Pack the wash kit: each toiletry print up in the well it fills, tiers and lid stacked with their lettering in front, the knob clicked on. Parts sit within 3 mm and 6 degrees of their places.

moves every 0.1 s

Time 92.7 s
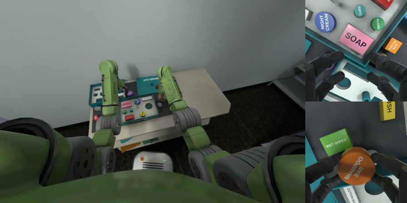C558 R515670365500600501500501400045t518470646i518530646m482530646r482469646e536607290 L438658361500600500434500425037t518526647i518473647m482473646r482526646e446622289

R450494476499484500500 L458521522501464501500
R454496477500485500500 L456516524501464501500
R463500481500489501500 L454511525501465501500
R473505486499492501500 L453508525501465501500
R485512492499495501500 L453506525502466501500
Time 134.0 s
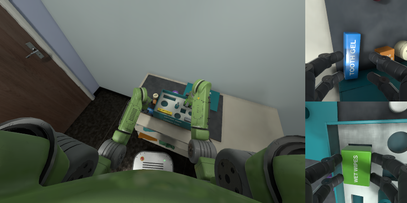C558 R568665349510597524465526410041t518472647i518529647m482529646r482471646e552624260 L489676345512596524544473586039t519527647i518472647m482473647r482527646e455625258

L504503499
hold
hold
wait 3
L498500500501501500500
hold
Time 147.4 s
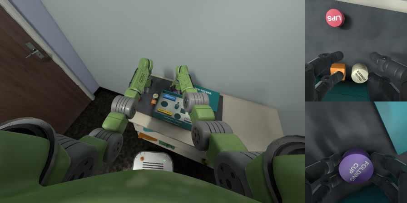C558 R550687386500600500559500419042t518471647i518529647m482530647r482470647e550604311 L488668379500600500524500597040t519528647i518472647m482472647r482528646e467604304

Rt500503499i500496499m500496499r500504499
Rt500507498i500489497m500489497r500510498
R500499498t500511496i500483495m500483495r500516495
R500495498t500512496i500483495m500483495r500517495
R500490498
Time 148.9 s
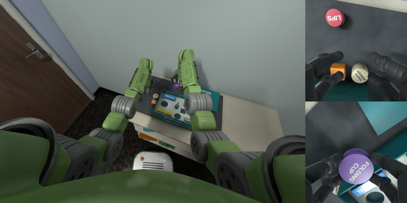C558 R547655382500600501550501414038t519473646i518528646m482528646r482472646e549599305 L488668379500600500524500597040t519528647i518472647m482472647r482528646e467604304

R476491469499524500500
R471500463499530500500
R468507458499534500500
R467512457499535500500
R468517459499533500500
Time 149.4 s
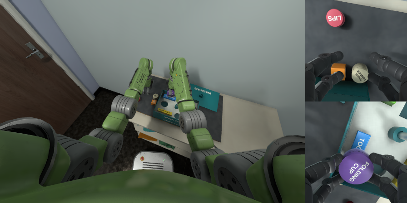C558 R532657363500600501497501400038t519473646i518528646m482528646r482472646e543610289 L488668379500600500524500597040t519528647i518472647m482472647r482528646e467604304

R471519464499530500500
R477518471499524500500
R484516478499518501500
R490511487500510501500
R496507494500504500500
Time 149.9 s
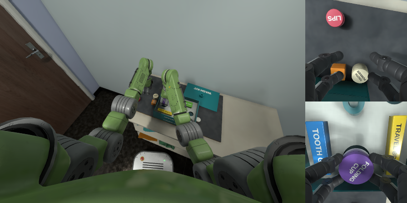C558 R523665352500600501464501407038t519473646i518528646m482528646r482472646e540619278 L488668379500600500524500597040t519528647i518472647m482472647r482528646e467604305

hold
hold
hold
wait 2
R500501499
R500503499500500501500
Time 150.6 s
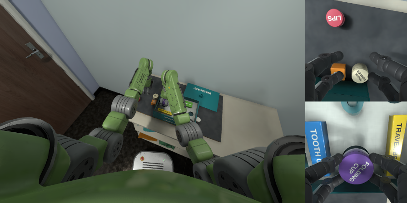C558 R523666352500600501464501407038t519473646i518528646m482528646r482472646e540620278 L488668379500600500524500597040t519528647i518472647m482472647r482528646e467604305

R500506499
R501507499
R501507499
R500507499
R500507499t499510497i501484495m501484496r501515496
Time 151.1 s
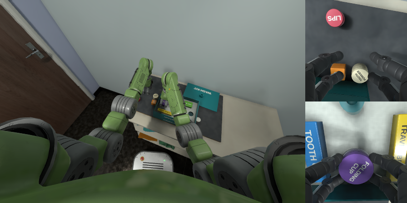C558 R523670352500600500464500407038t519473646i518528646m482528646r482472646e541622278 L488668379500600500524500597040t519528647i518472647m482472647r482528646e467604304

R500506499i501484495m501484496r501515496
R500504499i501484495m501484496r501515496
R500503499i501484496m501484496r501515496
R500501499i501484496m501484496r501515496
Ri501484496m501484496r501515496
Ri501484496m501484496r501515496
Ri501484496m501484496r501515496
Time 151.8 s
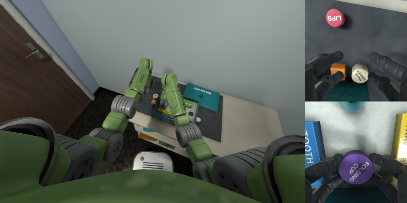C558 R523672352500600500464500407039t518473646i518527646m482528646r482472646e541623277 L488668379500600500524500597040t519528647i518472647m482472647r482528646e467604304

Rt499508498i501488497m501488497r501511497
Rt500503499i500496499m500496499r500504499
R500498499t500499500i500501500m500501500r500499500
Rt500499500i500501500m500501500r500499500
Rt500498500i500502500m500502500r500498500
R500497499t500498500i500502500m500502500r500498500
R500494499t500496500i500503500m500504500r500497500
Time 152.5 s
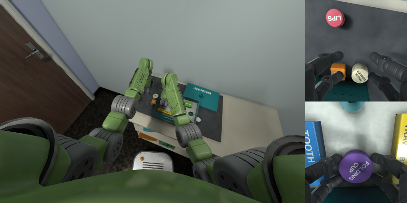C558 R523671352500600501464500407045t519470646i518530646m482531646r482469646e541623277 L488668379500600500524500597040t519528647i518472647m482472647r482528646e467604304

R501489498500501500500t500497500i500503500m500503500
R504484497500502500500 L501500499
R511478496500504500500i500502500 L505501498
R519475493499508500500t500499500 L512503498
R530475490499512500500 L523506497
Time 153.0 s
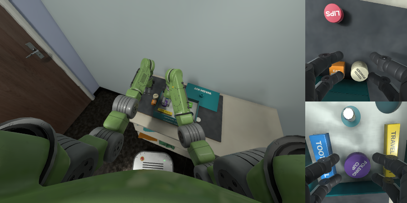C558 R529661350499600500456500410050t519467646i518533646m482533646r482467646e542619277 L492669379500600500524500597040t519528647i518472647m482472647r482528646e469604305

R538476487500515500500r500499500 L531510496
R544477486500518500500 L533512496
R547479485499519500500 L528512497
R550484484499520499500 L519509498500500499500
R550490483499521499500 L509506498
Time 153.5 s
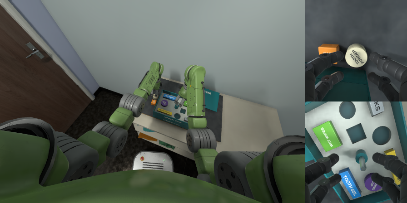C558 R552651343499600501429500430051t519466646i518533646m482533646r482467646e549615270 L505675378500600500524501597040t519528647i518472647m482472647r482528646e475604307

R550496483499521499500 L502502499
R550501483499521500500 L500500499
R547506484499519499500
R542509486499517499500
R532511490500513499500
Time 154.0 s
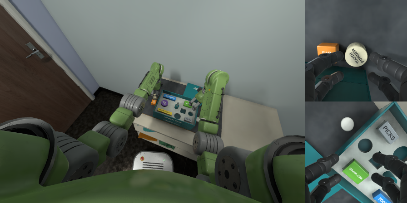C558 R577653336499600500409499458051t519466646i518533646m482533646r482467646e556616266 L506676378500600500524500597040t519528647i518472647m482472647r482528646e476604307

R521510493500509499500 L499499499
R510509496500505499500
R503506498
hold
hold
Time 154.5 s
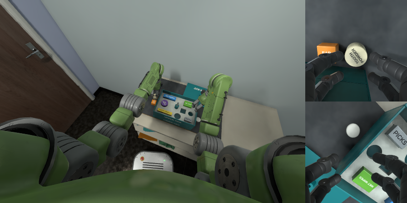C558 R581657335500600500407500464051t519466646i518533646m482533646r482467646e558619265 L506676378500600500524500597040t519528647i518472647m482472647r482528646e476604307

hold
hold
hold
R498500499
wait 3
R505499499500501500500 L499503499
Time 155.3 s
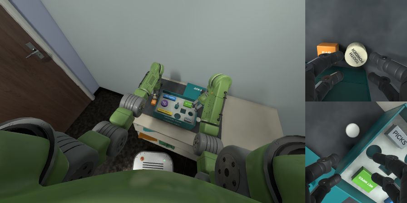C558 R581657335500600500407500464051t519466646i518533646m482533646r482467646e558619265 L506676378500600500524500597040t519528647i518472647m482472647r482528646e476604307

R513498498500503500500e505493503 L499507499e500501502
R526497497500505500500e509488504 L499513499e500502502
R535496496500506500500e513490506 L498516499e501505502
R537497496500507500500e514495508 L498518498e501506502
R532498497500506499500e513497508 L499515499t500497500i500504500m500503500r500498501e501503502
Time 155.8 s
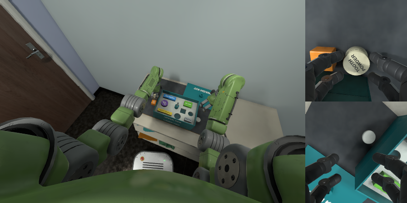C558 R596657334499600500404499473051t519466646i518533646m482533646r482467646e562616267 L505684378500600500524500597040t519528647i518472647m482472647r482528646e476606308

R521500498500504499500e509498505 L499510499t500495500i500506500m500505500r500496501
R511502498 L499505498t500495500m500505500r500495500
L499501499t500495500i500506500m500505500r500494500
Lt500500499i500501500m500501500r500494500
Lt500497499i500505498m500504499r500496499
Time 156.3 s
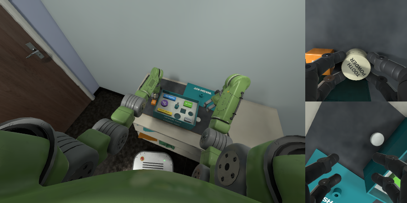C558 R601657333500600500403500475051t519466646i518533646m482533646r482467646e565615268 L505686379500600500524500597031t519524647i518477647m482475647r482524647e476607309

R499499499500501500500 Lt500493498i500512496m500511497r500490497
Lt500491498i500514496m500513496r500488496
Li500513496r500488496
L499495498
L499490498
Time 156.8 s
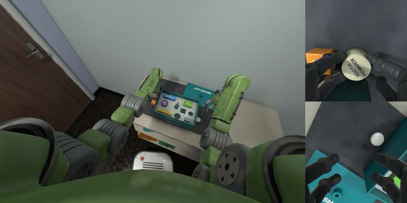C558 R601657333500600500403500476051t519466646i518533646m482533646r482467646e565615268 L505685378500600500524500597027t519522646i518479647m482477646r482523647e476607308

L499483499
L499477499
L499469499
L499465498t499491497i500514495m500514495r500486495
L499463498t499490497i500516495m500516495r500484495
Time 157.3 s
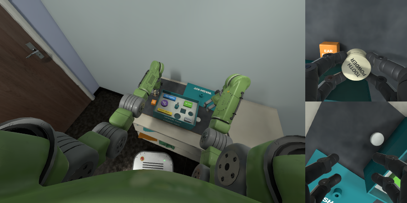C558 R601657333500600500403499476051t519466646i518533646m482533646r482467646e565615268 L505671378500600500524500597027t519522646i518479646m482478646r482523647e475604307

L499462498500499501500t499489496i500517494r500483494
L500462497500498501500m500516495
L503465494500496500500i500516494
L509473486499490500500
L515480477499484500500
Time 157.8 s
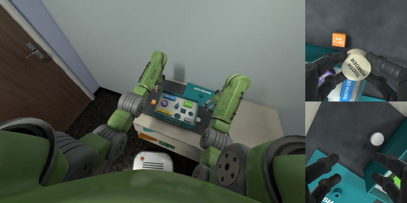C558 R601657333500600499403500476051t519466646i518533646m482533646r482467646e565615268 L508654374500600500514500599027t519522646i518479646m482478646r482522646e476598304

L522487468500477500500
L527492461500471500500
L531497456499467500500
L533499454499466500500
L533502453499465500500
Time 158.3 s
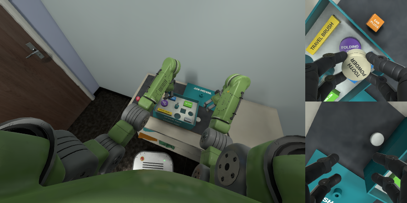C558 R601657333500600500403499476051t519466646i518533646m482533646r482467646e565615269 L524651354500600501460499592026t519522646i518479646m482478646r482522646e481604292

L533504454500465500500e510512477
L532507455500466499500
L530508456500468499500
L527510460499471500500
L524511466499474500500
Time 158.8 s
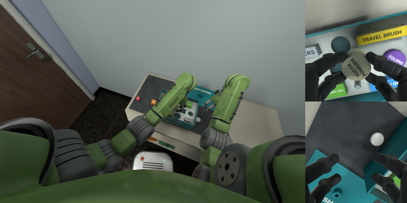C558 R601657334500600500403500476051t519466646i518533646m482533646r482467646e565615269 L540656332499600501416499555026t519522646i518479646m482478646r482522646e486612281

L518514474499480499500
L512516482500487499500
L505515490500493499500
L501513496t500493498i500511497m500511497r500488496
L499509499
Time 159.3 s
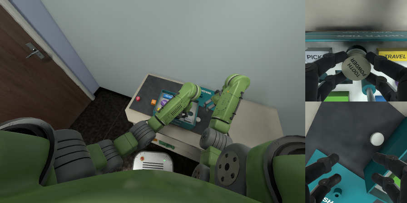C558 R601657334500600500403500476051t519466646i518533646m482533646r482467646e565615269 L545664326500600500408500539027t519522646i518479647m482477646r482523646e487618277

L499505500
L499502500
hold
L498499499500500500500
hold
hold
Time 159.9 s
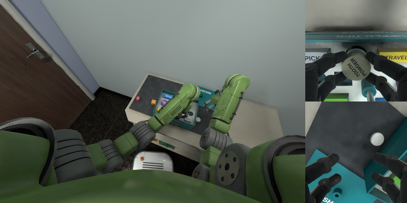C558 R601657333500600500403500476051t519466646i518533646m482533646r482467646e565615269 L545665326500600500408500539027t519522646i518479647m482477646r482523646e487619277

L499501499
L499503499
L499505499
L498507498
L498508498
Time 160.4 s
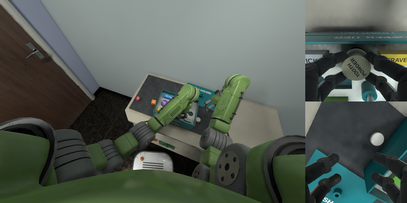C558 R601657333500600500403500476051t519466646i518533646m482533646r482467646e565615269 L545667325500600500408500539027t519522646i518479647m482477646r482523646e487620277

L499507499
L499506499
L499506499
L499505499
L499502499
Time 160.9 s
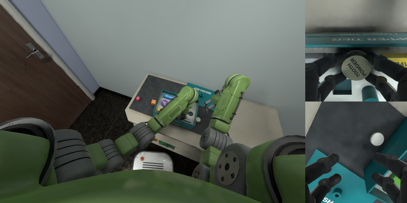C558 R601657333500600500403500476051t519466646i518533646m482533646r482467646e565615269 L545671325500600500408500539027t519522646i518479647m482477646r482523646e486622277

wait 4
L499500500
hold
hold
hold
L498499499t500497499i500506498m500506498r500494498
Lt500501500i500501500m500501500r500499500
Li500499500m500499500r500501500
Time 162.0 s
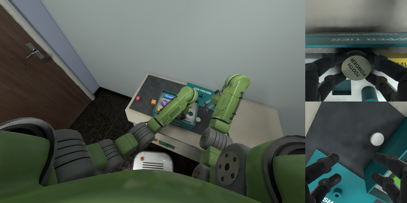C558 R601657334500600500403500476051t519466646i518533646m482533646r482467646e565615269 L545671326500600500408500539028t519523646i518478647m482477646r482523647e486622277

R498499499 L499498499t500502500i500498500m500498500r500501500
R496497500500499500500 L499496499t500502500i500498500m500498500r500502500
R492495501500498500500t500502500i500498500m500498500r500502500 L499494499t500503500i500497500m500498500r500503500
R482492504500495500500i500496500m500496500r500504500 L497489500t500503500i500497500m500497500r500503500
R472491507501492500500t500506499i500490499m500491499r500509499 L494484501500501500500t499498500i500501500m500502500r500498500
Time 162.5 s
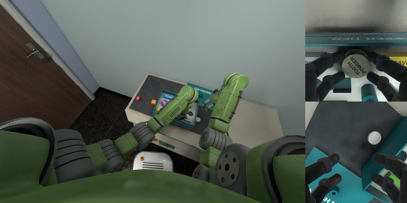C558 R597656334499600499404499473049t519468646i518532646m482532646r482468646e563614269 L544669326500600500408500539036t519526646i518474647m482474647r482527647e486621277

R460491511501489500500t499500500i500499500m500499500r500500501e487492500 L486482505500504500500i500507499m500505499r500494499e500497502
R451492514500486500500t500505499i500494499m500494499r500506499 L477484510500507500500t499498500i500503500m500502500r500497500
R446493515500484500500t500499501i500504501m500504501r500497501 L466489516500510500500t500498500i500505499m500504499r500496499
R445495515500484500500 L458493520500513500500t500499500i500498500m500500501r500501500
R445494516500485500500 L453496523500515500500r500501500
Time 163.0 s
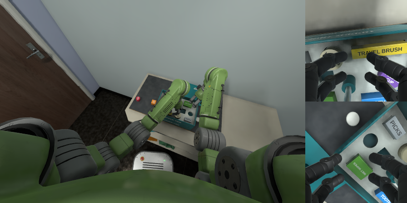C558 R573653342500600500414500450043t519470646i518529646m482529646r482471646e556612270 L531662332501600500415500552028t518523646i518479646m482477646r482522646e480620278

R445494516500485500500 L451497524500516500500i500498500r500501500
R445497515501484501500 L449498525500516501500
R446499515501484501500 L449498525500516501500
R446503515500484501500 L449499525500516501500
R446507515500484501500 L449500525500516501500
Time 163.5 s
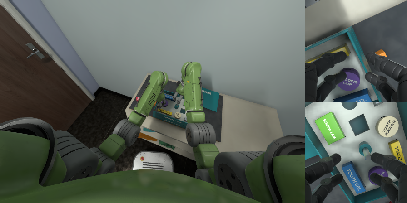C558 R545652350500600499431500427045t519469647i518531647m482531647r482470647e548611277 L505661346501600500433501575030t518523646i518477646m482476647r482523646e469619280

R447510516501485501500 L449501525500516501500
R447511516501485500500 L449503524500517500500
R447512515501485500500 L449504525501517500500
R447512515501485501500 L450505524501516501500
R449513514501485501500 L451505524501515501500
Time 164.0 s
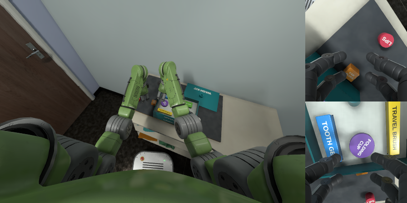C558 R517658359501600499454500411045t519469647i518531647m482531647r482469647e537611286 L478664359501600499458501591030t518523646i518477646m482476647r482523646e460617286

R452513514501486501500 L452505523501515501500
R460516512501488501500 L452506524501515501500
R470519509501491501500 L454506523500515500500
R483523505501495501500 L462506519500513500500
R493524502501498501500 L471506514501510501500
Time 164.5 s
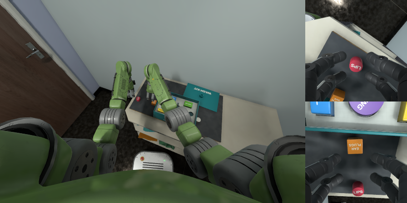C558 R498668364501600500472500404045t519469647i518531647m482531647r482469647e528611293 L455667371501600499484501599030t518523646i518477646m482476647r482523646e453613295

R499524500 L482505508501506501500
R501520499 L492503503501503501500
R502514499 L498501500
R502508499 L500500499
R501503499
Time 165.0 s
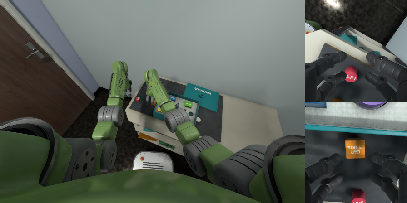C558 R497677364500600500473500404045t519469647i518531647m482531647r482469647e527614293 L449669374500600500490500599030t518523646i518477646m482476647r482523646e450613297

hold
hold
hold
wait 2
R503499499 L502498498
L503498498
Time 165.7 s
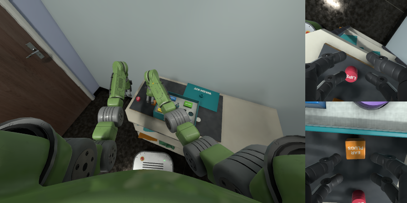C558 R498677364500600500473500404045t519469647i518531647m482531647r482469647e528615293 L449669374500600500490500599030t518523646i518477646m482476647r482523646e451613296

hold
hold
hold
R501503498
R501508498
R501513499
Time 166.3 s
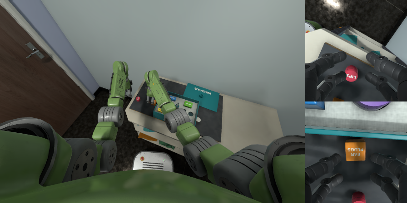C558 R498679364500600500473500404045t519469647i518531647m482531647r482469647e528615293 L450669373500600500490500599030t518523646i518477646m482476647r482523646e451613296

R501516499
R501517499
R501515499t500503500i500497500m500497500r500503500
R501510499t500505500i500495500m500495500r500505500
R501506498t500505500i500495500m500495500r500505500
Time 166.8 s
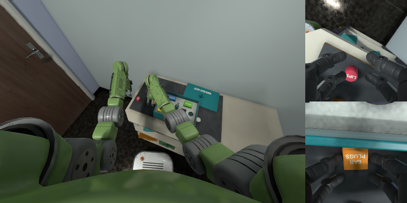C558 R498687364500600500473500404041t519472647i518529647m482529647r482471647e528617293 L450669373500600500490500599030t518523646i518477646m482476647r482523646e451613296

R501502499t500505500i500495500m500495500r500505500
Rt500502500i500495500m500495500r500505500
Rt500500499i500499500m500495500r500505500
Rm500495500r500505500
Rm500495500r500505500
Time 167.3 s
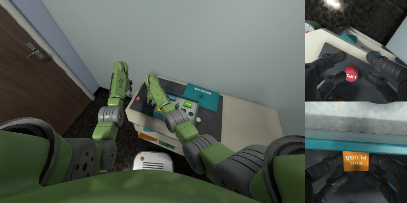C558 R498688365500600500473500404037t519473646i518527647m482522647r482479647e528617293 L450669374500600500490500599030t518523646i518477646m482476647r482523646e451613296

Rt500499500m500495500r500505500
Rm500495500r500505500
Rm500495500r500505500
Rm500495500r500505500
Rm500495500r500505500
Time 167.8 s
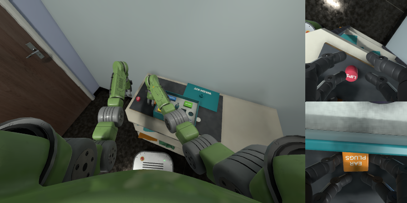C558 R498688364500600500473500404038t519473646i518527647m482515647r482486647e528617293 L450669374500600500490500599030t518523646i518477646m482476647r482523646e451613296

Rm500495500r500505500
Rm500495500r500505500
Rm500495500r500505500
Rm500495500r500505500
Ri500498499m500499499r500501499
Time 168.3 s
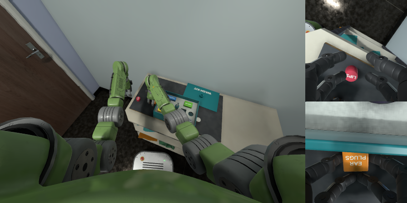C558 R498688364500600500473500404038t519472646i518527647m482508647r482492647e528617293 L450669373500600500490500599030t518523646i518477646m482476647r482523646e451613296

Rt500504499i500492498m500495497r500505497
Rt500507499i500487497m500490495r500509495
Rt500510498i500486496m500488494r500512494
hold
R500498499t500510497i500487496m500489495r500512495
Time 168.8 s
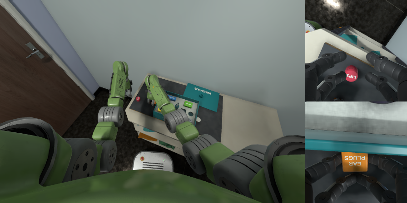C558 R498688364500600500473500404034t519474646i518524646m482506645r482494645e528617293 L450669373500600500490500599030t518523646i518477646m482476647r482523646e451613296

R500495499
R501490499
R501482498
R501474499e500498501 Le500489501
R500468499
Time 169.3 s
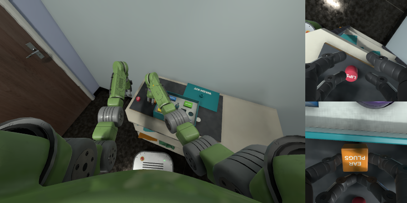C558 R498681364500600500473500404034t519474646i518524646m482506645r482495645e528617292 L450669373500600500490500599030t518523646i518477646m482476647r482523646e451612296

R501465500500501500500
R502467502499506499500
R503470506499513499500
R505475510500522500500
R507480514500529500500
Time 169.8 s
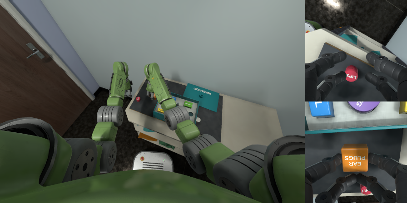C558 R499666367500600500456501410034t519474646i518524646m482506645r482495645e527612296 L450670374500600500490500599030t518523646i518477646m482476647r482523646e451611296

R507484515500533500500
R508485516500535500500
R512486514500535500500
R517487511500535500500
R525488505501536500500
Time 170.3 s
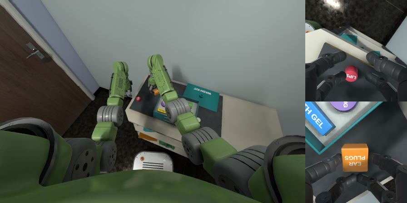C558 R504659375500600500412500453034t519474646i518524646m482506645r482495645e529607302 L450670373500600500490500599030t518523646i518477646m482476647r482523646e451611296

R534488500501536500500 L501499499
R543490495500536500500
R548490493500536500500
R548490492500536500500
R548490492500536500500
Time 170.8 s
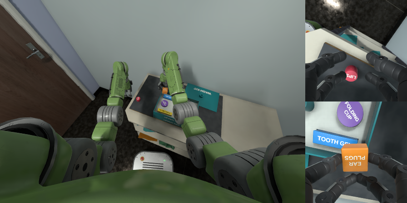C558 R525653374500600501402500518034t519474646i518524646m482506645r482495645e539611300 L449670374500600500490500599030t518523646i518477646m482476647r482523646e451611296

R547490492500536500500
R547491492499536500500
R547491491499536500500
R546491489500536500500
R538494482500536499500
